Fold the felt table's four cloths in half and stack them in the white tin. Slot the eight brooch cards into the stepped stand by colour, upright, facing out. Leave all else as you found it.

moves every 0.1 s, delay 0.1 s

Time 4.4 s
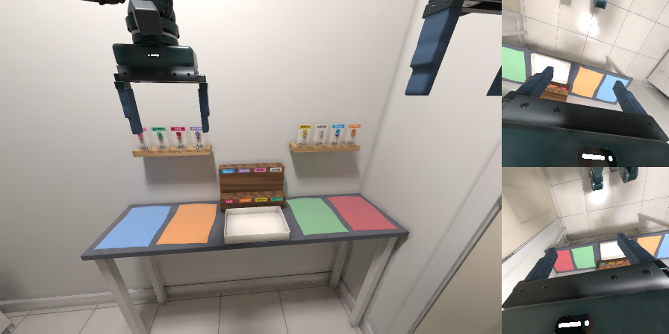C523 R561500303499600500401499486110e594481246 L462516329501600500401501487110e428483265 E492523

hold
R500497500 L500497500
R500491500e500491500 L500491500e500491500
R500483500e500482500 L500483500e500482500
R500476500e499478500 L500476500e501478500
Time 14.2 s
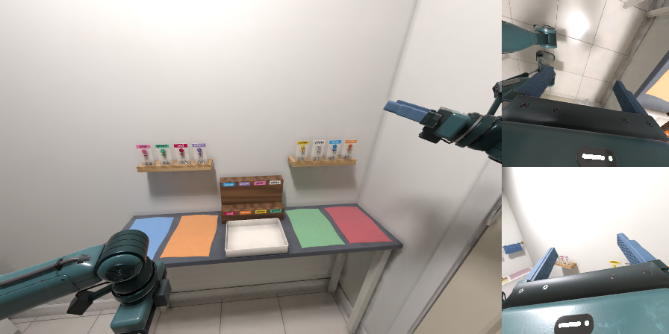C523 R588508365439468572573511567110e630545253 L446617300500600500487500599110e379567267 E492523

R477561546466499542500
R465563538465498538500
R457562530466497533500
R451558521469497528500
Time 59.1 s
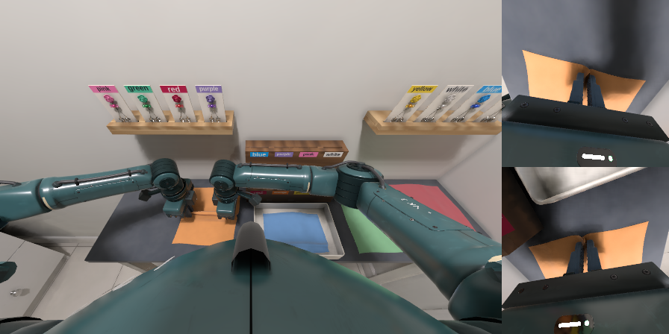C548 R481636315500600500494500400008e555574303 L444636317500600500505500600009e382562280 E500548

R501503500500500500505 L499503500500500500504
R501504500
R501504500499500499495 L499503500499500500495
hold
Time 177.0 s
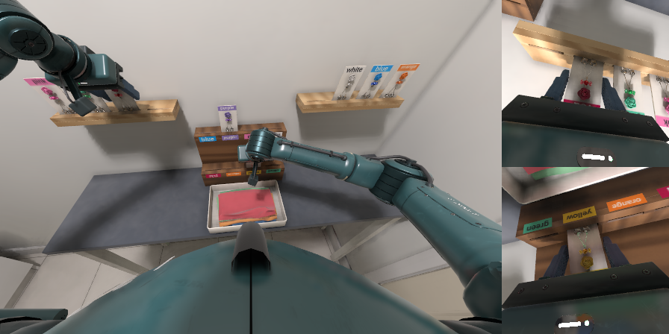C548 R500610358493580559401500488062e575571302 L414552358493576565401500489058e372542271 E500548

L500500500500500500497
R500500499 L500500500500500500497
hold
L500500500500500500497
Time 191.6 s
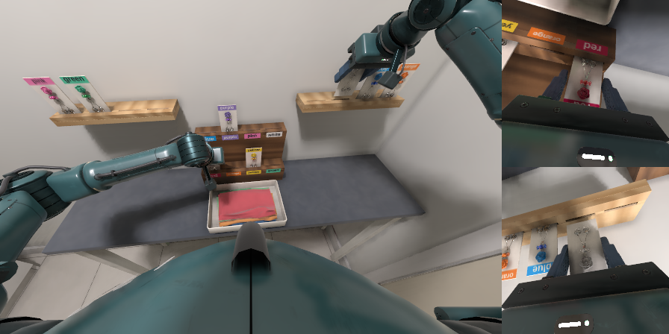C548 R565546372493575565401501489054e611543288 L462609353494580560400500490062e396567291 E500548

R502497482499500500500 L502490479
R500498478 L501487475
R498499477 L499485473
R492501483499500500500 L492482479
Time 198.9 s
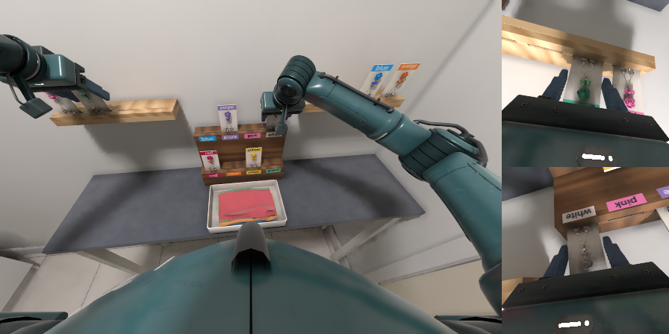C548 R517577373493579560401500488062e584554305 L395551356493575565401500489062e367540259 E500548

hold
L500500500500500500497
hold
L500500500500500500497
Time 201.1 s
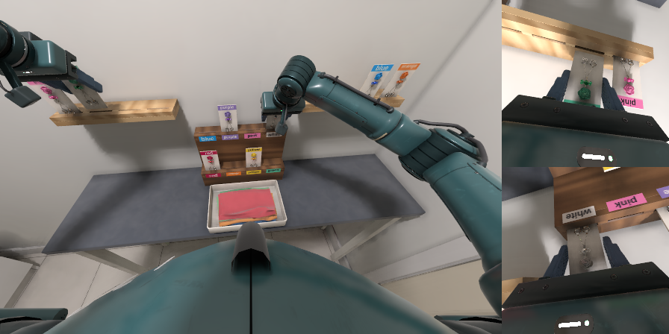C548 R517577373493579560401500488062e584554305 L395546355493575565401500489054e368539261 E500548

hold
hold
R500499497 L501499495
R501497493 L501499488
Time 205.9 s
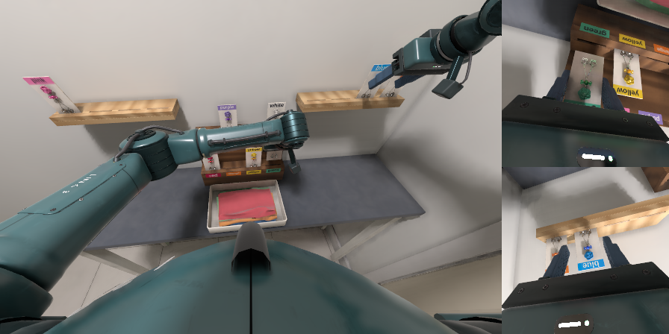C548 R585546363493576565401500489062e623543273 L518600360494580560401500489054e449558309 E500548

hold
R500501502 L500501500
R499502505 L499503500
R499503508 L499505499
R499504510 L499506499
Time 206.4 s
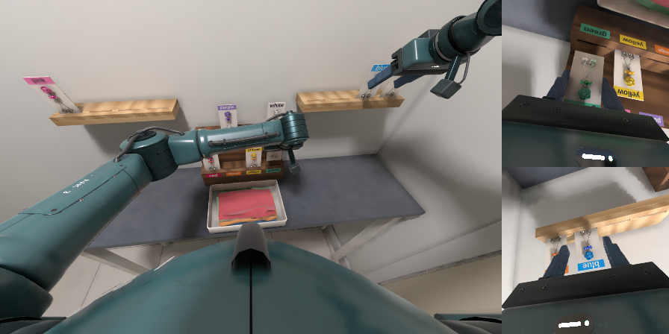C548 R584546364493576565401500489062e622544273 L518601360494580560401500490054e449558309 E500548

R499505512 L500506499
R498505513 L500506500
R498506513 L500505500501501500500
R498506513 L500504500
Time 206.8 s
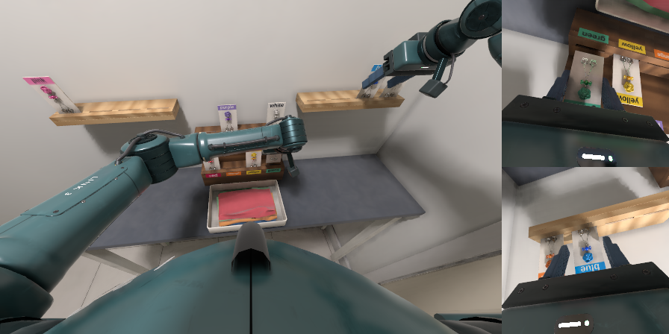C548 R584548369493576565401500489062e620544277 L518603360494580560401500490054e448560309 E500548

R499505512 L500504500500500500500
R499504510 L500504500
R500503507
R500502505e500498500 L500501500
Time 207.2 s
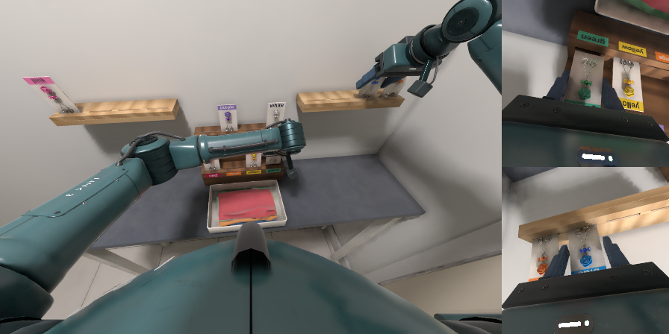C548 R583551374493576565401500489062e618545280 L518605360494580560400500490054e448561309 E500548

R499502503
R500500501
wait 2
L500501500
L501502499
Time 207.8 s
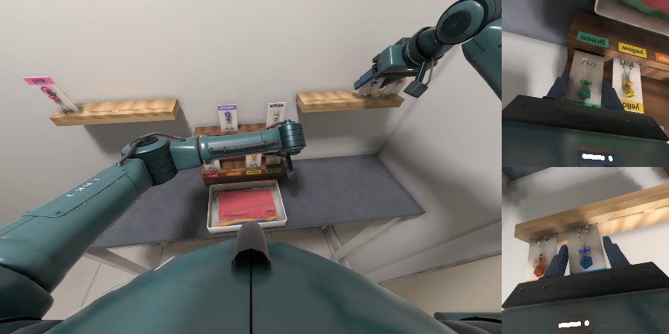C548 R583551376493576565401500489062e617545280 L518606360494580560400500490054e448561309 E500548

L501503499
L500504500
L500504501
L500504500
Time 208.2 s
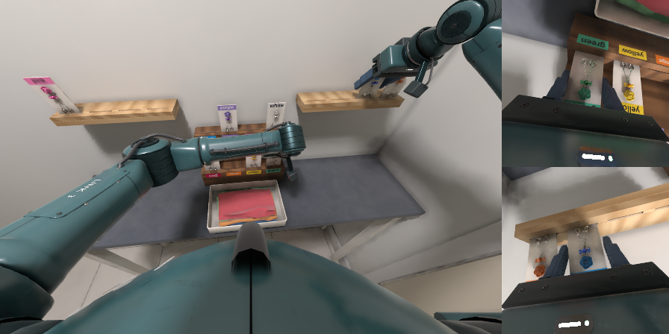C548 R583551376493576565401500489062e618545280 L518607360494579560400500490054e449562308 E500548

L500505499
L500505499
L500505500
L500504500
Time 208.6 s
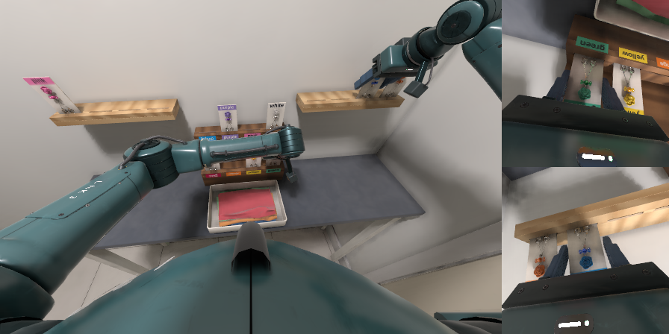C548 R583552376493576565401500489062e618545280 L518609360494579561401500490055e449563308 E500548

L500503500
L500500500
hold
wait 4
L500500500500500500508
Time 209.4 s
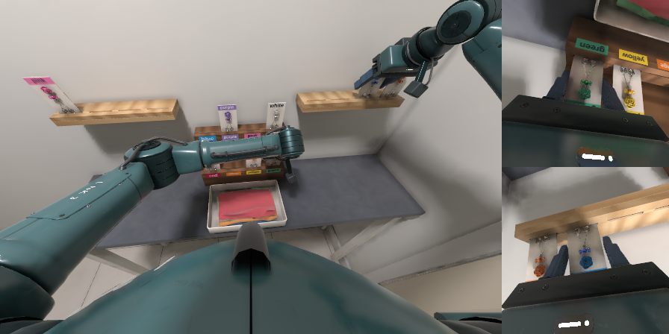C548 R583552376493576565401500489062e618545280 L518609360494579560400500490054e449563308 E500548

hold
hold
hold
hold
hold
R500500500500500500497
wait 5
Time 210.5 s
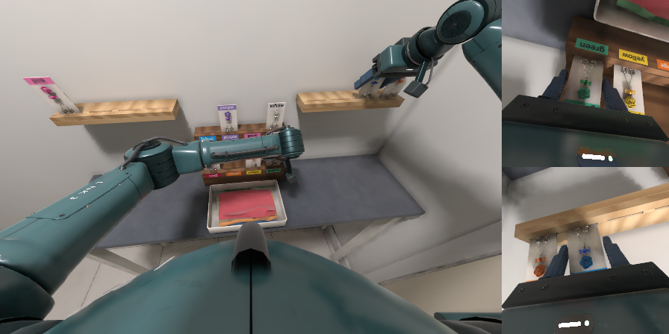C548 R583551376493576565401500489062e618545280 L518609360494579560400500490062e449563308 E500548

R500500500500500500497
hold
R500500500500500500497
hold
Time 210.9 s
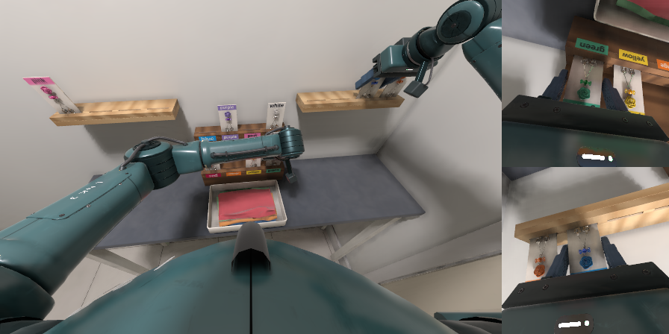C548 R583551376493576565401500489057e618545280 L518609360494579560400500490062e449563308 E500548

R500500500500500500497
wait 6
R500498500
R500495500
R500494499
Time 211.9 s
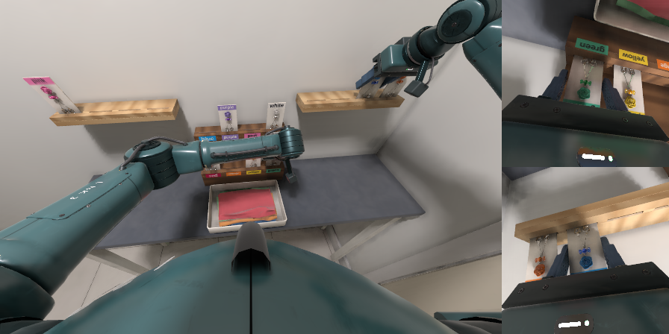C548 R583551376493576565401500489054e617545280 L518609360494579560400500490062e449563308 E500548

R500494499
R500494500
R500494500
R500494500
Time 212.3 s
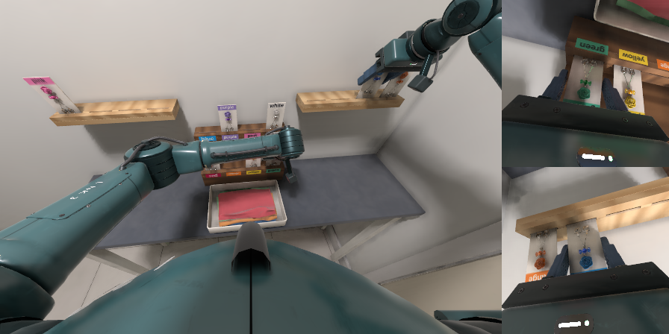C548 R583548375493576565401500489054e617544281 L518609360494579560400500490062e449563308 E500548

R500494500
R500494499
R500496499
R500498500
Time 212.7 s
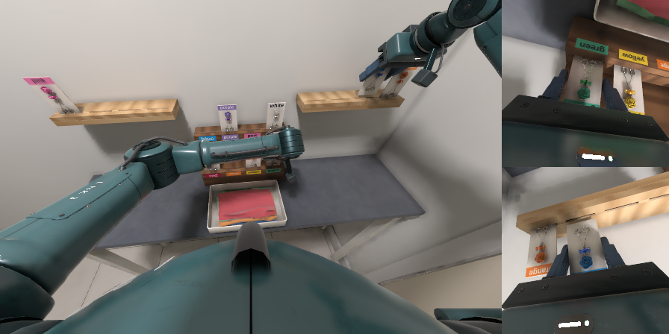C548 R583546375493576565401500489054e617543282 L518609360494579560400500490062e449563308 E500548

hold
hold
hold
R501499495 L501498495
R501498490 L501495489
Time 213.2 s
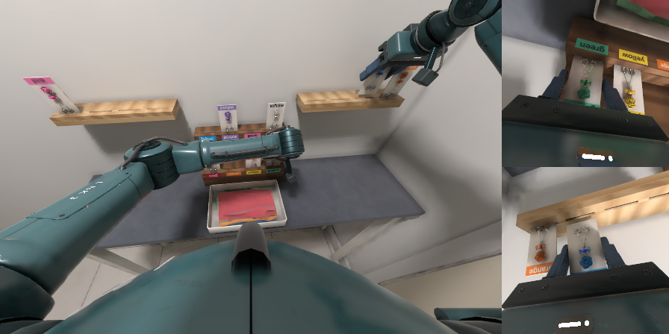C548 R583546375493576565401500489054e617543282 L518609360494579560400500490062e449563308 E500548

R502498483499500500500 L501492482
R501497479 L501490477
R497497476 L500487473
R492498475499500500500 L496485473
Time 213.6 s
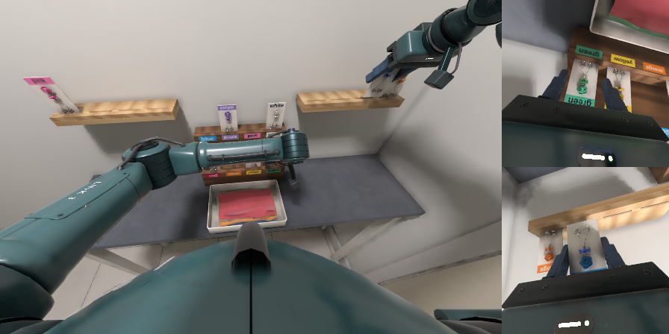C548 R584544367493576564401500489054e620543278 L519605351494579561400500490062e448563308 E500548

R482500482 L485484480e484494503
R473503492499500500500 L474484489
R468504497 L468485495
R469503497499500500500 L466485497
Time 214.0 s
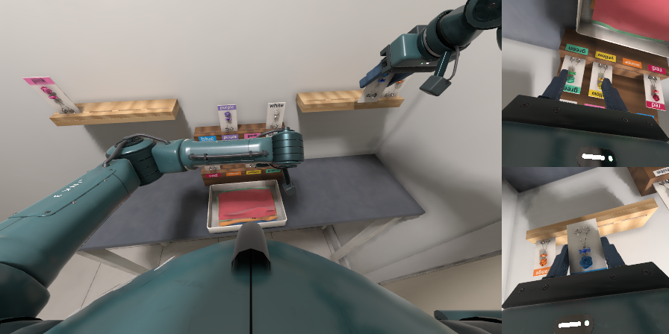C548 R575545361493577564401500490054e620543276 L511598343494579561400500490062e441562309 E500548

R470503497 L467485496
R469504497 L467485496
R468504498e487498516 L467485497e469492496
R469503497499500500500e486497516 L467485497501500500500e469490495
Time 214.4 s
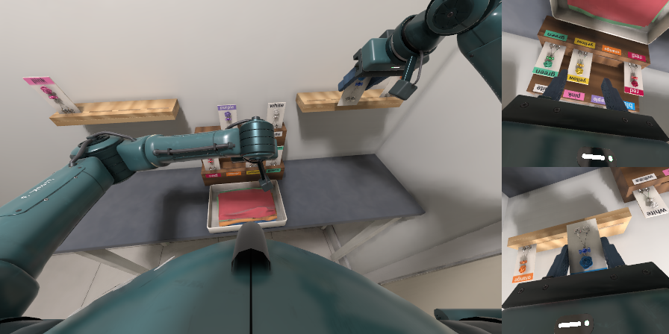C548 R561546359493577563401500490054e615543283 L496592342494580560400500490062e427560308 E500548

R470503497e485498516 L467485497e469491493
R469503497 L468486497e472491492
R469503497 L468486496500499501500
R469503497 L467485496
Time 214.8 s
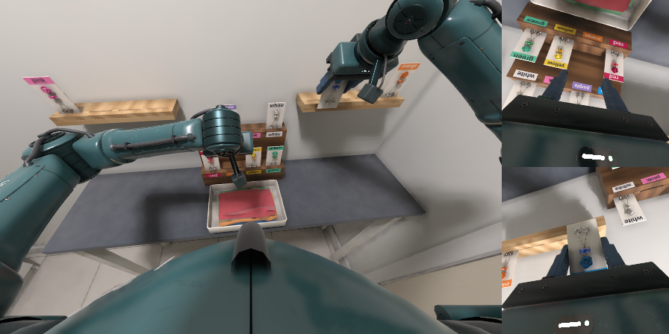C548 R547547358494578563401500490054e609542291 L482585340494579561400500490062e413556305 E500548

R469504497 L467485497
R469504498499499500500 L467485497
R470504498 L468485497501500500500
R470503497 L468486496
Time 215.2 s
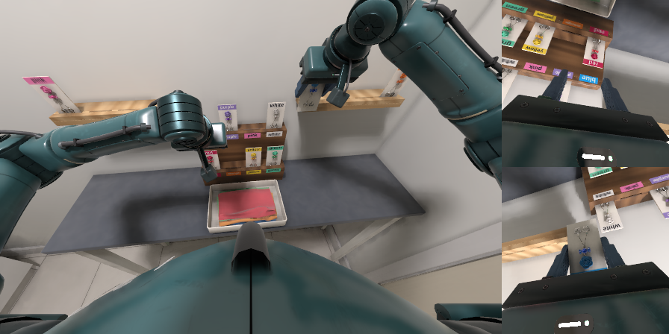C548 R534549357493578562401500489054e600542298 L467578339494579561401500490062e400552299 E500548

R469503497 L467486496
R469503497 L467485496e473488477
R469503497 L468485497e475487476
R469503497499500500500 L468485497e476488474
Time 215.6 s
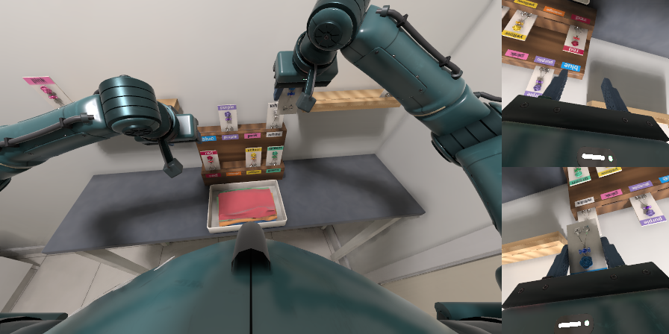C548 R520551355493578562401500489054e590542304 L453572337494578562400500490062e387549289 E500548

R469503497 L468486496501500501500
R469504497 L467485496
R470503497 L468485497
R469503497 L467485497
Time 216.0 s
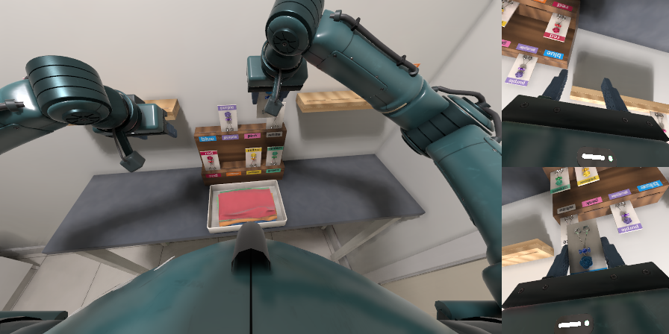C548 R506552354494579561401500489054e579541308 L438565336494578563400500490062e376544277 E500548

R469503497e474495506 L467486497
R469503497499500500500e474494505 L467485497
R469503497 L467486499
R469504497 L466488501501499500500
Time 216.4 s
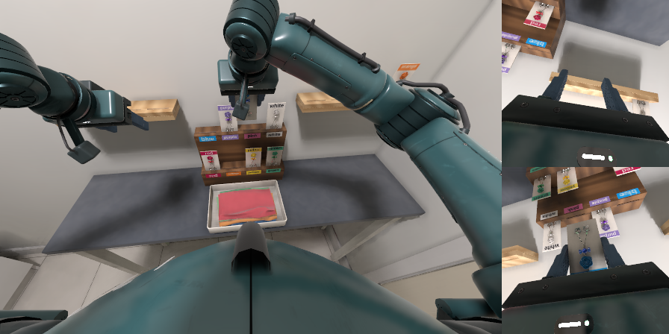C548 R493554353494579560401500489054e567540311 L424559334494578563400500490062e368541263 E500548

R469504497 L466490504
R469503497 L465490505
R469503497 L465491506
R470503497 L466492506501500501500
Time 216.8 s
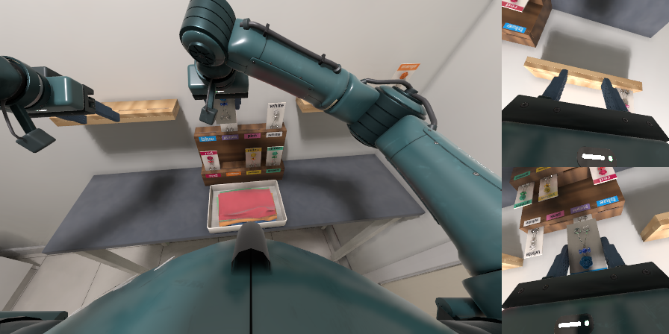C548 R479555352494579560401500489054e554539312 L409554336494577563401501490062e365538251 E500548

R470504498499500500500 L466491506
R470505499 L466490506
R475508506 L466491506
R482512515 L466492506
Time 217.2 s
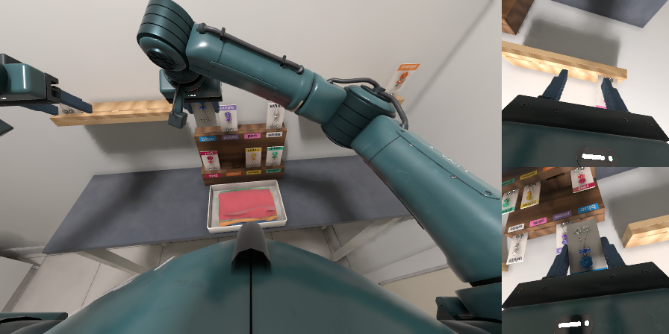C548 R466557351494580560401500490054e541538311 L394550339493577564401500490062e364536243 E500548

R490515522 L469492506501500500500
R495515525e495501499 L474493505
R498514524 L480494503
R498512520 L487496502
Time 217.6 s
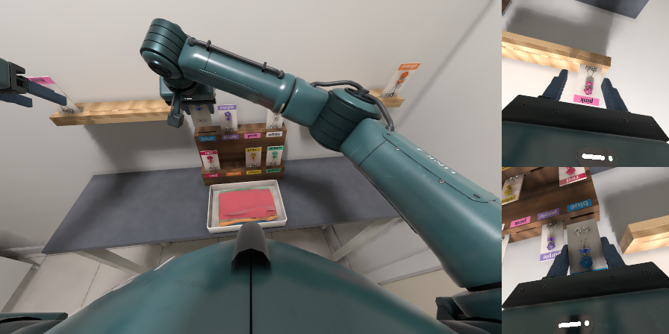C548 R462563361494580560401501490054e536538310 L381546341494576564400500490062e363536240 E500548

R499509515 L493498501
R499506511
R500503505
R500501501
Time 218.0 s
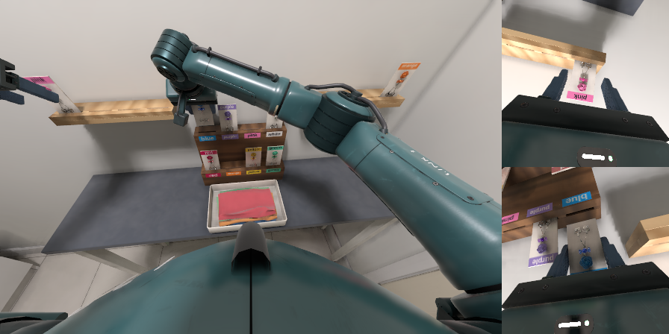C548 R461567367494580560401500489054e534539309 L378546341494576564401500490062e363536240 E500548

hold
hold
R500501500 L500501502
R500502500 L500502505
R500505501 L499503508501499500500
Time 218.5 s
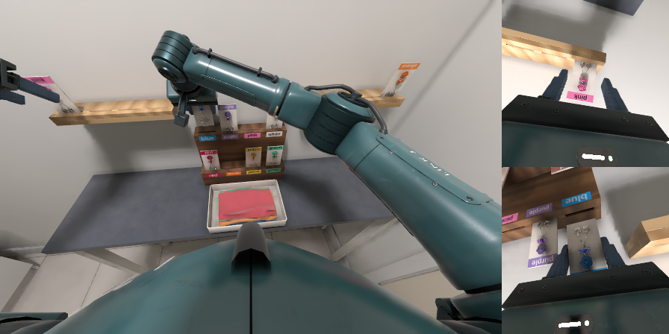C548 R461567367494580560401500489054e534540309 L378546342493576565401500490062e363536241 E500548

R499506501499499500500 L499504510
R500507501 L499505511
R500507500 L499506513
R500506500 L498506514
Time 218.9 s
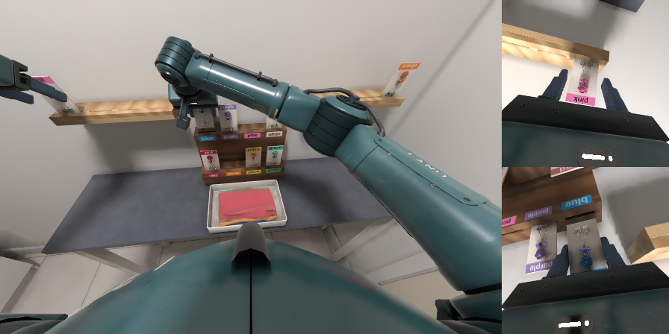C548 R461570367493580559401500489054e534541309 L378548346493576565401500489062e364537244 E500548

R500504500 L499505514
R500503500 L499505512
R500503500 L499504510e500500506
L499503508e500499504
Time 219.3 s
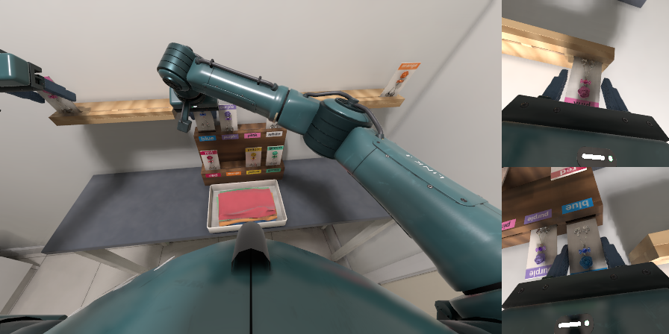C548 R461572367493580559401500489054e534542309 L377551352493576565401500489062e364538249 E500548

R500501500 L499502505e500500503
Le500501502
hold
L500500500
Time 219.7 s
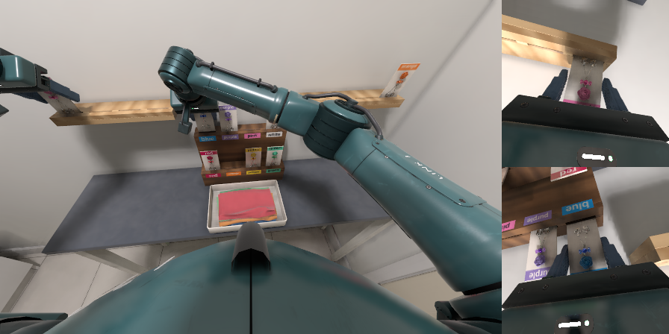C548 R461573367493580559401500489054e534543309 L377552354493576565401500489062e365538250 E500548

R500500500
hold
R500502500
R500503500
R500503500
R500504500
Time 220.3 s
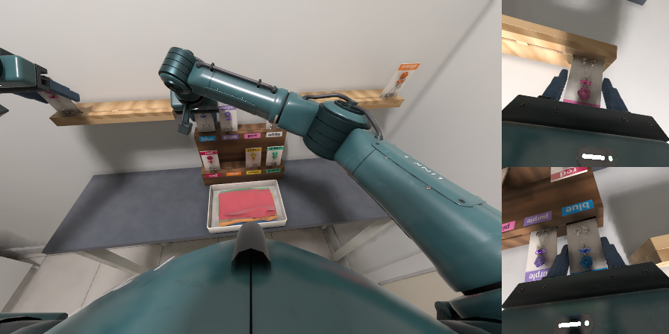C548 R461573367493580559401500488054e534543309 L377552354493576565401500489062e365538251 E500548

R500505500
R500505500
R500504500
R500504500
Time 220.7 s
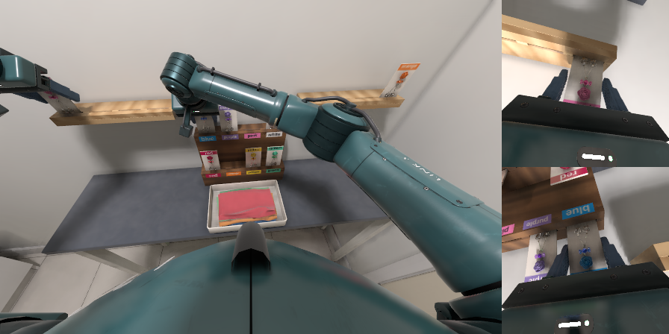C548 R461575367493580559401500489054e534544309 L377552354493576565401500489062e365538250 E500548

R501504500
R501504500
hold
hold
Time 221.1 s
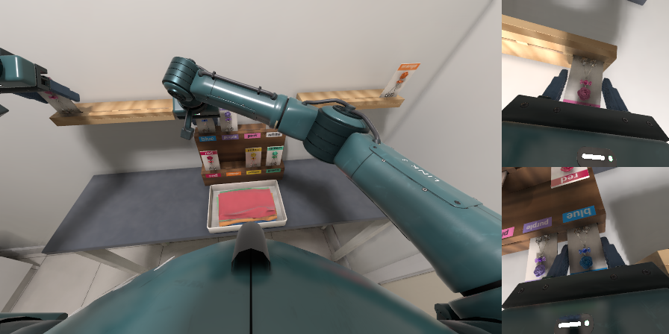C548 R461577367493580559401500489054e535545309 L377552354493576565401500489062e365538251 E500548

R500502500500500500508
hold
hold
hold
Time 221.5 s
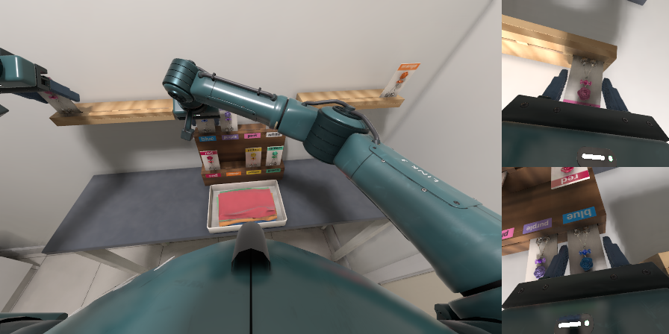C548 R461577367493580559401500489062e535545309 L377552354493576565401500489062e365538250 E500548

hold
hold
L500500500500500500497
hold
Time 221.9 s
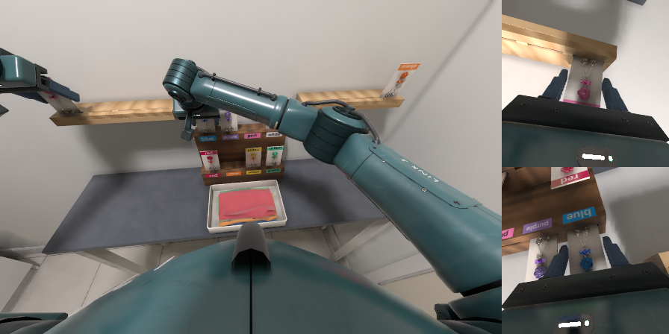C548 R461577367493580559401500489062e535545309 L377552354493576565401500489062e365538250 E500548

L500500500500500500497
hold
L500500500500500500497
hold
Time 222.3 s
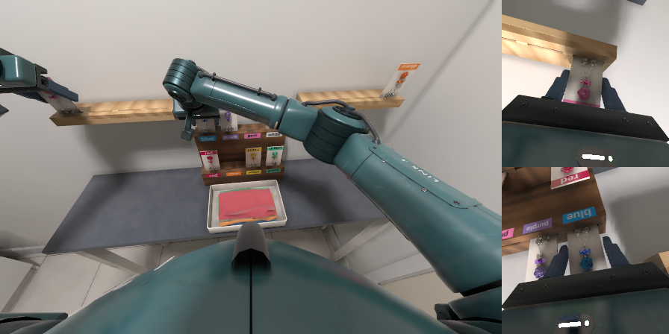C548 R461577367493580559401500489062e535545309 L377551354493576565401500489055e365538250 E500548

L500500500500500500497
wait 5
L500499500
L500497500
L500494500
L500494499
